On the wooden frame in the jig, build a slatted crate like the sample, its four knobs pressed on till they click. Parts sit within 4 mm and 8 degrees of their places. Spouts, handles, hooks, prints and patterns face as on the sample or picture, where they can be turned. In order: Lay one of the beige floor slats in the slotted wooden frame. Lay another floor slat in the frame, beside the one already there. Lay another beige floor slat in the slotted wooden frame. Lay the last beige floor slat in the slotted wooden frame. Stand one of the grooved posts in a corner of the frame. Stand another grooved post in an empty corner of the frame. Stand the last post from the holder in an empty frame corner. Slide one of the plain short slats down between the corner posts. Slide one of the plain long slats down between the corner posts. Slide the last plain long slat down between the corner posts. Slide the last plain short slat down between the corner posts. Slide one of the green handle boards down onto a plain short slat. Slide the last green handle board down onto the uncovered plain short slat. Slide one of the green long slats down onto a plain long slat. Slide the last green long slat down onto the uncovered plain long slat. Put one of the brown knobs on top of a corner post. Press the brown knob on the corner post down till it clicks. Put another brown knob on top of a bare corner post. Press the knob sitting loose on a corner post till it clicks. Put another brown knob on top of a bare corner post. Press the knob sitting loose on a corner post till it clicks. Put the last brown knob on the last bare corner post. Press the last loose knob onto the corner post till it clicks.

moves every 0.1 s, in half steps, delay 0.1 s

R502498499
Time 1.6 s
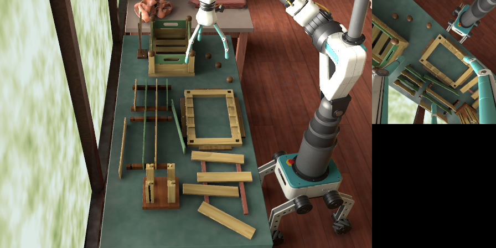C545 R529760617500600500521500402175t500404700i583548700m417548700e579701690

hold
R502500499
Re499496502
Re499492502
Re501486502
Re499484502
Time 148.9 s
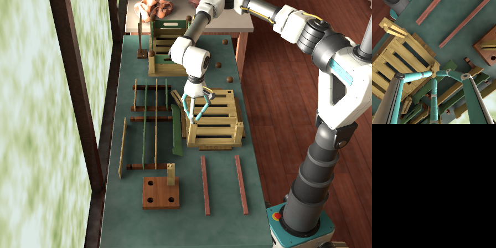C545 R519796554500600500405499469015t500487699i512507699m488507699e550703635

Rt500504500i496498500m504498500
R502500499t500504500i496498500m504497500
Rt500504500i496498500m504498500
Rt500504500i496498500m504498500
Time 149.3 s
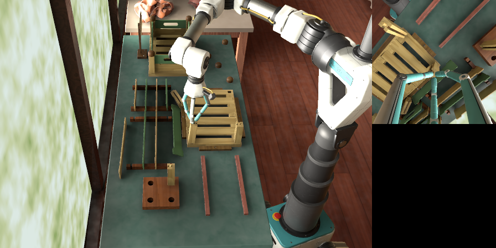C545 R519797554500600500405499469004t500492699i507504699m492504699e550703635

Rt500504500i496498500m504498500
R502500499t500504500i496497500m504497500
R502506499t500506497i492495496m508495496
R501512498t500505498i493496497m507496497
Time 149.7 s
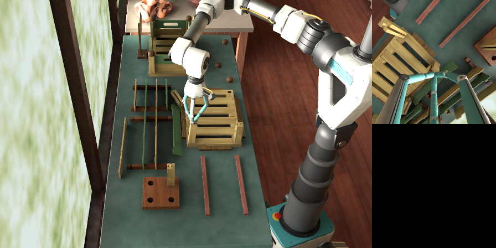C545 R519797554499600500405499469000t500495700i505503700m495503700e550703635

R499514498t500506498i493496497m507496497
R497516497t500511497i486491494m514492494
R497522497t500521491i474484486m526485486
R496526499t500527488i465479480m535479480
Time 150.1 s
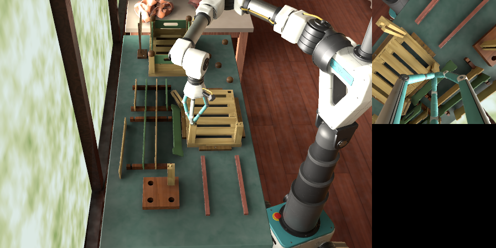C545 R519798553499600500405499469000t500498698i504504700m496504700e550703634

R498528501t500523490i468480482m532480482
R498532501t500520492i470480483m530480483
R499534504t500518493i472481484m528481485
R499536502t500512496i478484489m521485489
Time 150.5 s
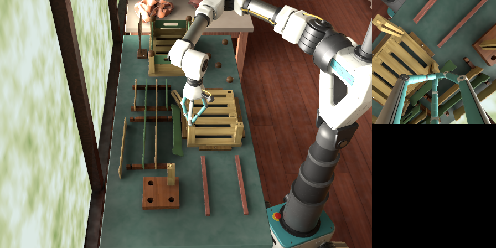C545 R518799553499600499405499469000t500501695i504506700m496505699e549704633

R497538503t500506499i485488493m515488493
Rt500502502i491491496m509491496
hold
hold
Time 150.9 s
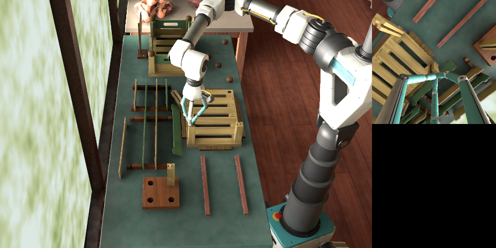C545 R518799553499600499405498469000t500500695i504506700m495506700e549704633

R500518500t500501502i491491496m509492496
R501500498502500501500t500493503i499496497m501496497
R501488498t500480504i511503499m489503499
R504478499t500475503i518507499m483507499
